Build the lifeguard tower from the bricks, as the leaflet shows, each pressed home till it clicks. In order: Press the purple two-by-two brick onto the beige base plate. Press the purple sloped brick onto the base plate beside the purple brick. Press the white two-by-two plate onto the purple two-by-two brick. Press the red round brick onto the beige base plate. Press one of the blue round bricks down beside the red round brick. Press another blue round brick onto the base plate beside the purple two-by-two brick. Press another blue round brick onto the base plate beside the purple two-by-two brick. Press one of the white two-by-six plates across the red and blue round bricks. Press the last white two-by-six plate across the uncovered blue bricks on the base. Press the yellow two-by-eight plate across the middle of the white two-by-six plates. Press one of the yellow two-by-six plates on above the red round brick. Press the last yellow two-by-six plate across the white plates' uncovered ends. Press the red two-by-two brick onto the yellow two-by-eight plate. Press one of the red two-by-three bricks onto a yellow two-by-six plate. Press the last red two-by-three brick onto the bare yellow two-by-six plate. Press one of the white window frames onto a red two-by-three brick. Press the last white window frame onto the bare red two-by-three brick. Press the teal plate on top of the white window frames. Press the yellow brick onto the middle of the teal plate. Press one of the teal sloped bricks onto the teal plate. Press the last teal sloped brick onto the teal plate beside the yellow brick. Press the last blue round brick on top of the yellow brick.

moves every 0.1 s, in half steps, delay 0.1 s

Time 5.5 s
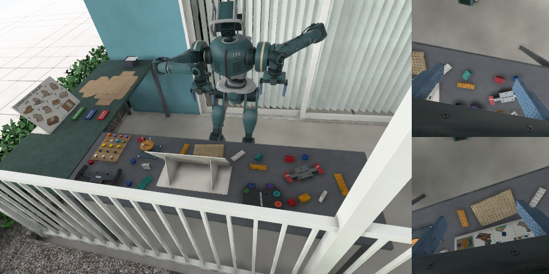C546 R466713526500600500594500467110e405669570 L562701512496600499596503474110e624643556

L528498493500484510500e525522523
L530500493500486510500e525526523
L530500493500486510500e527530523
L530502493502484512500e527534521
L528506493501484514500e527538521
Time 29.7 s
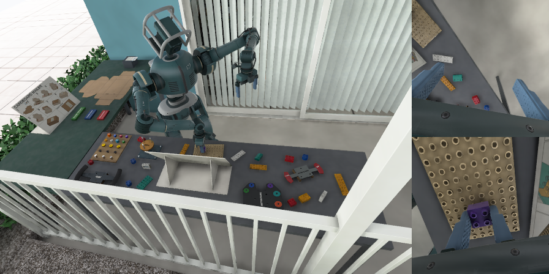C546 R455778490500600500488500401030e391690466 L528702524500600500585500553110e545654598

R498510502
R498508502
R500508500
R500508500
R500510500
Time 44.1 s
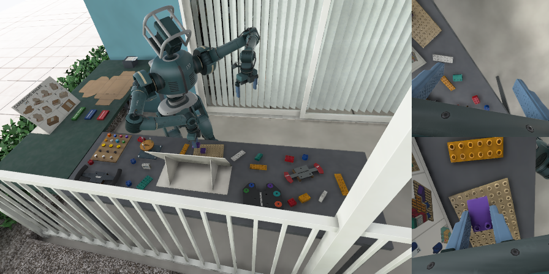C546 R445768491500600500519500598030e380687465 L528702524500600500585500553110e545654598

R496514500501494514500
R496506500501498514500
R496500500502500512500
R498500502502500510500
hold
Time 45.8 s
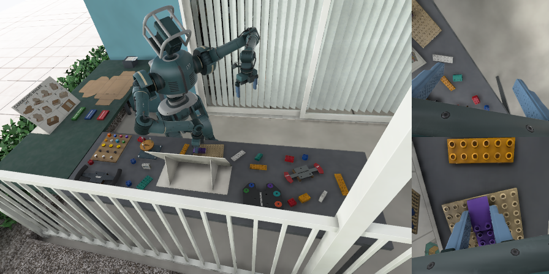C546 R445780492485599501513501599030e389693466 L528702524500600500585500553110e545654598

R500510500
R498514500
R498520500
R498526500
R498528502
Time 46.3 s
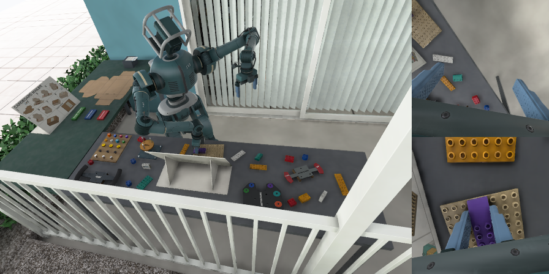C546 R445781492485599501513501599030e389693467 L528702525500600500585500553110e545654598

R496534502
R496536502
R496538502
hold
hold
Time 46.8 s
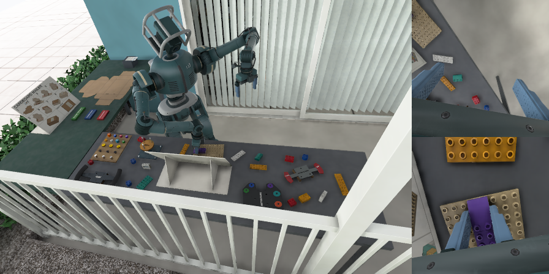C546 R445781492485599500513502599030e390694467 L527702525500600500585500553110e545654598

R498520500
R498504500
R500500500
R500500500502500500510
R500500500502500500509
hold
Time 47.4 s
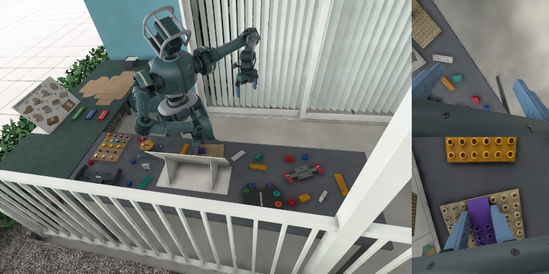C546 R445781492485599501513501599037e389694466 L528702524500600500585500553110e545654598

hold
R500498500
R502490500
R504480500
R506472500498500494500
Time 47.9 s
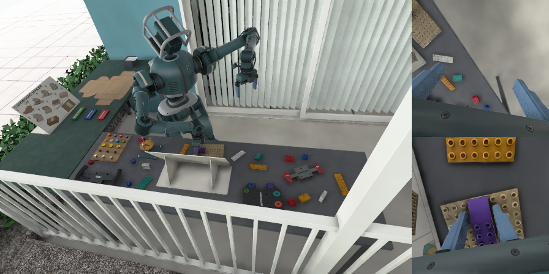C546 R445779491485599501513501599039e389693466 L528702524500600500585500553110e545654598

R506472500498500488500
R504478498499500484500
R504488498499500486500
R504492500500500490500
R502492500500500494507
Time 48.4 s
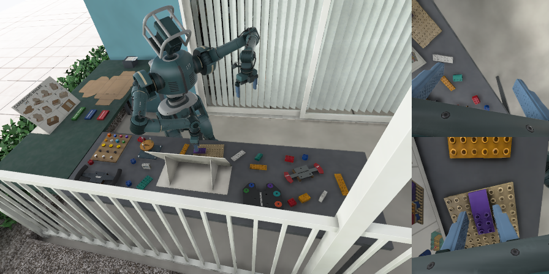C546 R446774491496600500513500599039e383690465 L528702524500600500585500553110e545654598

R500484500500504498500
R500472500500508498500
R500444500500516498500e490464498
R500418500500524498500
R500398500500528500500
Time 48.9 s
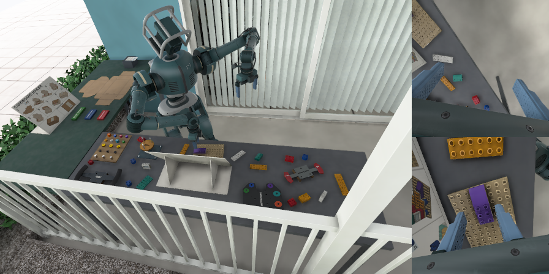C546 R446764491499600500521500598046e381686465 L528702524500600500585500553110e545654598

R496392500500530500500
R488390498500532498500
R476392495500532498500
R458402490500532500500
R441412486500532502500e429456515
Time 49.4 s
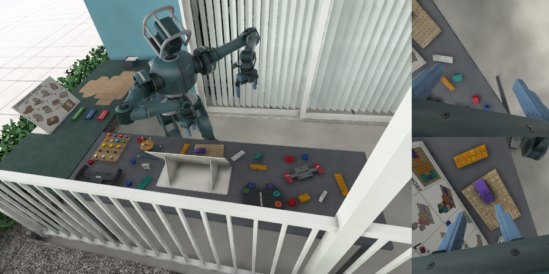C546 R443736490500600500548500588046e373672466 L528702524500600500585500553110e545654598

R425426475500530502500
R415440465500530500500
R416452447500532500500
R425462429500532500500
R437472413500532502500
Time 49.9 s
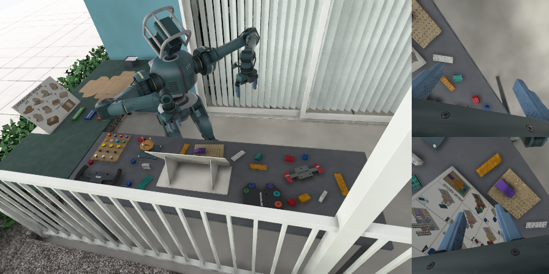C546 R423718481501600500571499570046e350667472 L528702524500600500585500553110e545654598

R444478404500532502500e451506522
R448482402500532502500
R448482400500532500500
R450482400500532500500
R450480398498532500500
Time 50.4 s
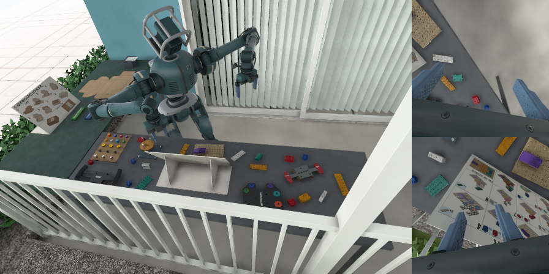C546 R408712455501600501589499546046e337669477 L528702524500600500585500553110e545654598

R450480400498530502500
R448482400498530502500
R450488400500532500500e514488495
R452498402500532500500
R454524408498532502500
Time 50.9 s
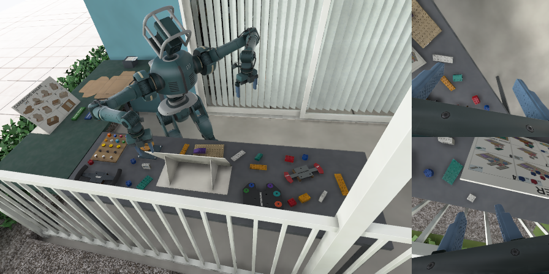C546 R394708429501600501598499518046e337669477 L528702524500600500585500553110e545654598

R461558422498530502500
R472586441498532502500
R484604459498532500500
R491610478498530500500
R494614488498532500500
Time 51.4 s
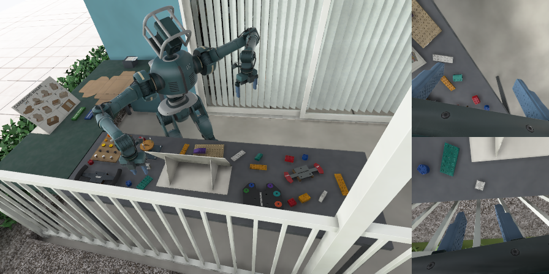C546 R386727413500600501599500489046e341674474 L528702524500600500585500553110e545654598

R498614494500532500500
R500614498500532500500
R502614500500532500500e512532494
R502610500498530500500e516530493
R500604500498528500500
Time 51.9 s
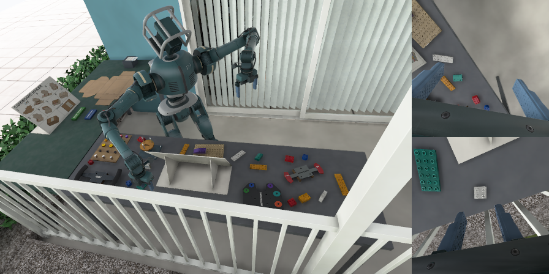C546 R385760412500600500591500458046e344685472 L528702524500600500585500553110e545654598

R500594500500526500500
R500568500500520500500
R502542500500512500500
R500518500
hold
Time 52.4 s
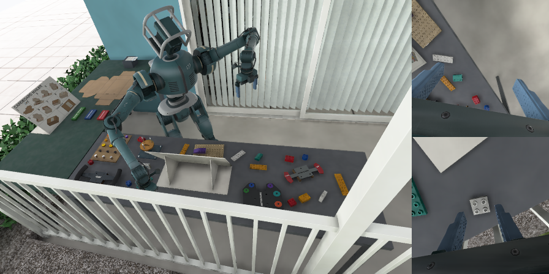C546 R385776412500600501584501445046e348691470 L528702524500600500585500553110e545654598

hold
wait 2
R500508500500502500500
R500516500
R500528500
R500534500498500500489
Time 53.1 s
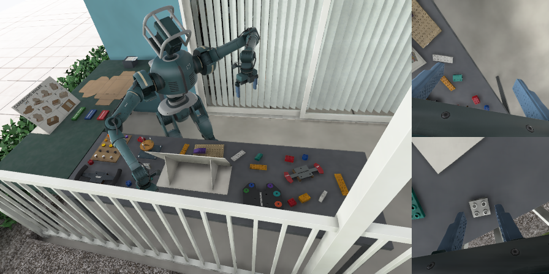C546 R385779412500600500583500445046e349692470 L528702524500600500585500553110e545654598

R500530500
R498518500
R500508500
hold
hold
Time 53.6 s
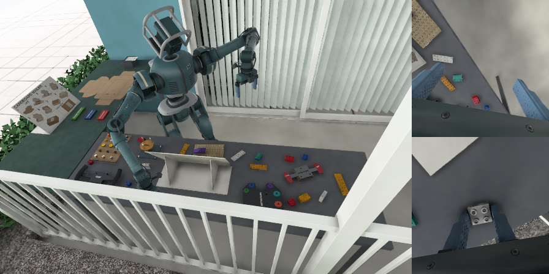C546 R385784412500600500583500444035e350695470 L528702524500600500585500553110e545654598

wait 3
R500500500500500500465
hold
R500490500
R500478500
R500456500500504500500
R500436502502510500500
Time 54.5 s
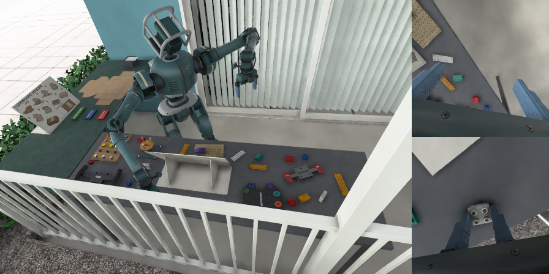C546 R385782412500600500583500445031e349694470 L528702524500600500585500553110e545654598

R502412502502514500500
R504394504500516500500
R506388508500518500500e476452509 Le500500502
R508388510500518500500e482456507
R512390512502518500500e486462509
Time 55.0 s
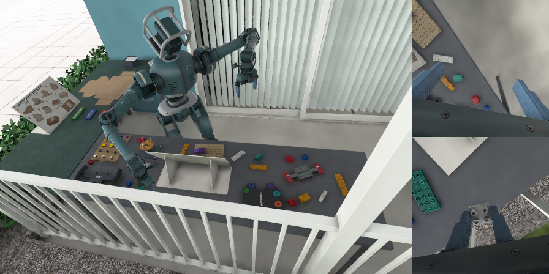C546 R386758413500600500576500434031e343684472 L528702524500600500585500553110e545654598

R515392517502518500500e490460510
R519392523500518500500e492464508
R525394529500518500500e496466506
R531400535502518500500
R538406544502516500500
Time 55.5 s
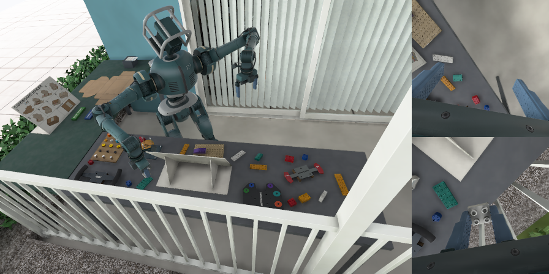C546 R391726419501600500562499422031e340673475 L528702524500600500585500553110e545654598

R548414554500516502500
R556428562500518502500
R563446571500518500500
R567464577502518500500
R571482579502518500500e524478495
